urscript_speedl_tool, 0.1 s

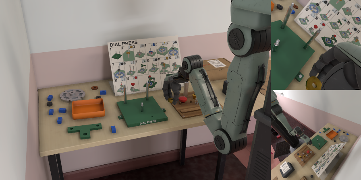R 167 723 1259, 0 100 0, -40 0 92, 31, tips 20 30 149, 31 80 150, 8 81 150, -13 50 70. Base. Camera 1588, -1 47 88, 100 1 0

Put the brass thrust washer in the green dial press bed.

speedl(in_tool([0.211, 0.081, -0.056, 0.00, 0.00, 0.00]), a=5)
rq_move(219)
set_thumb([0.000, 0.000, 0.000])
set_index([0.000, 0.000, 0.000])
set_middle([0.000, 0.000, 0.000])
set_ring([0.000, 0.000, 0.000])
set_base([0.000, 0.000, 0.00])
